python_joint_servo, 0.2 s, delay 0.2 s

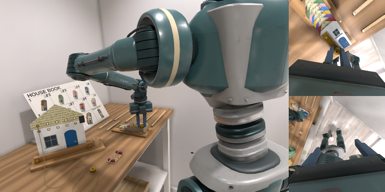R joints -16 142 65 120 -30 88 -112, 251 -131 477, 0 0 -100, 0 -100 0, 110. L joints 82 37 -110 103 -104 67 -116, 422 151 59, 1 1 -100, -10 -99 -1, 20. Torso joints 477. Base. Camera -331 387 438, 91 -31 -27, -34 -94 -5
right.servo_j([-0.276, 2.480, 1.127, 2.102, -0.524, 1.544, -1.958])
right.gripper.move(0.110)
left.servo_j([1.424, 0.644, -1.920, 1.789, -1.807, 1.178, -2.028])
left.gripper.move(0.020)
torso.move(0.477)
base.move(0.000, 0.000, 0.000)

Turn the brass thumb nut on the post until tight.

left.servo_j([1.428, 0.642, -1.926, 1.789, -1.804, 1.174, -2.116])
left.gripper.move(0.011)
